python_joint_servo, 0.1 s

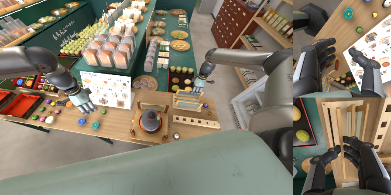R joints 94 55 -124 73 -65 13 -52, 526 -487 164, -8 2 -100, -94 33 8, 0, tips 0 -10 144, 23 8 146, 0 8 146, -23 8 146. L joints 117 49 -122 122 -72 9 0, 446 249 308, -1 0 -100, 94 34 -1, 31, tips 0 25 145, 23 -24 146, 0 -24 146, -23 -23 146. Torso joints 929. Base. Camera 125 -15 803, 54 -11 -83, -19 -98 0
right.servo_j([1.640, 0.968, -2.156, 1.280, -1.134, 0.224, -0.903])
right.gripper.move(0.000)
right.move_thumb(0.000, -0.010, 0.144)
right.move_index(0.023, 0.008, 0.146)
right.move_middle(0.000, 0.008, 0.146)
right.move_ring(-0.023, 0.008, 0.146)
left.servo_j([2.036, 0.862, -2.121, 2.134, -1.254, 0.160, -0.007])
left.gripper.move(0.031)
left.move_thumb(0.000, 0.025, 0.145)
left.move_index(0.023, -0.024, 0.146)
left.move_middle(0.000, -0.024, 0.146)
left.move_ring(-0.023, -0.023, 0.146)
torso.move(0.929)
base.move(0.000, 0.000, 0.000)

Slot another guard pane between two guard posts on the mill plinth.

right.servo_j([1.706, 0.932, -2.137, 1.342, -1.199, 0.215, -0.929])
right.move_thumb(0.000, 0.018, 0.127)
right.move_index(0.023, -0.007, 0.139)
right.move_middle(0.000, -0.008, 0.139)
right.move_ring(-0.023, -0.007, 0.139)
left.servo_j([2.035, 0.862, -2.122, 2.131, -1.253, 0.160, -0.010])
left.move_ring(-0.023, -0.023, 0.147)
